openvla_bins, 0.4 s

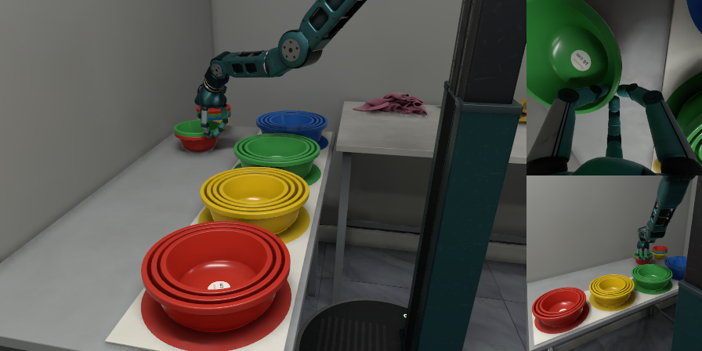R -170 -141 1367, -5 88 46, 64 38 -66, 13, tips 0 -19 153, 12 7 153, -10 6 153. Base. Camera 495, -1 -91 -40

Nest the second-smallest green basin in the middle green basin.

128 125 127 133 126 133 0 128 139 123 115 120 120 139 122 120 128 128 128
